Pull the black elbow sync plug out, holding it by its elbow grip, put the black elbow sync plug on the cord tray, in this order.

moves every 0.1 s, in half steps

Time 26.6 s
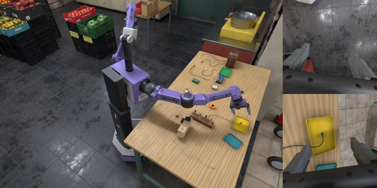C545 R675777455543587475575450457094e569736458 L472708682500600500437500578094e463680603

hold
R500496500
hold
hold
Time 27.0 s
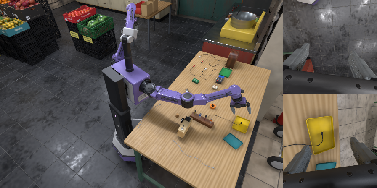C545 R675776455543587475575450456094e569736458 L472708682500600500437500578094e463680603

hold
hold
hold
hold
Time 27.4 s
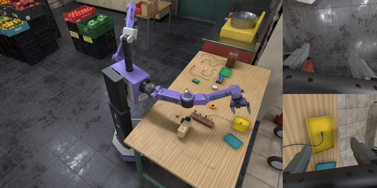C545 R675776455543587475575450456094e569736458 L472708682500600500437500578094e463680603

hold
hold
hold
hold
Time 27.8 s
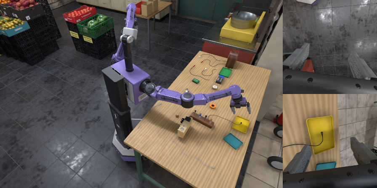C545 R675776455543587475575450456094e569736458 L472708682500600500437500578094e463680603

done
